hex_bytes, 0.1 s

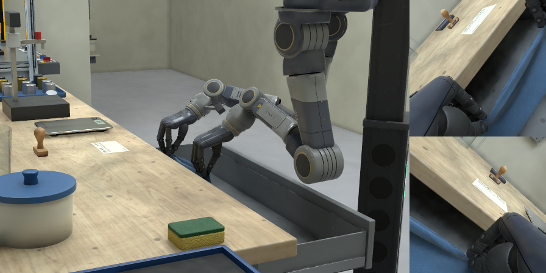R -103 537 1968, -25 96 -13, -84 -28 -46, 0, tips 14 39 125, 23 49 125, 3 50 126, -12 47 121, -28 49 109. L 6 535 1767, -10 99 0, 99 10 1, 0, tips 14 -38 125, 19 -51 126, 4 -50 126, -13 -47 121, -27 -49 109. Camera 1401, 0 24 97, 100 -1 0

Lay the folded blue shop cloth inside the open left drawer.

8107BD82583A806801FFF80080080080080080080080080080080080080080080080884883C800800800FFF800800800800800800800800800800800800800800800
